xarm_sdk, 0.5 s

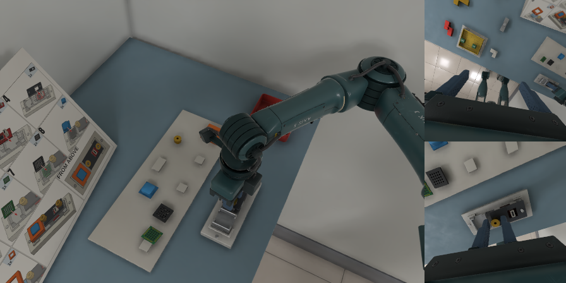R 406 -310 56, 0 0 -100, -38 -93 0, 25. L 507 88 328, 0 0 -100, 0 -100 0, 110. Base. Camera 393 62 739, 10 -59 -80, -98 -22 4
right.set_servo_cartesian([406.5, -310.2, 56.1, -180.0, 0.3, -22.3])
right.set_gripper_position(191)
left.set_servo_cartesian([507.4, 88.5, 328.4, 180.0, -0.1, 0.0])
left.set_gripper_position(850)
base.move(0.0, 0.0, 0.0)

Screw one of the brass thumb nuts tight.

right.set_servo_cartesian([406.5, -310.1, 56.3, -180.0, -0.2, 41.6])
left.set_servo_cartesian([507.4, 88.5, 328.6, 180.0, -0.1, 0.0])
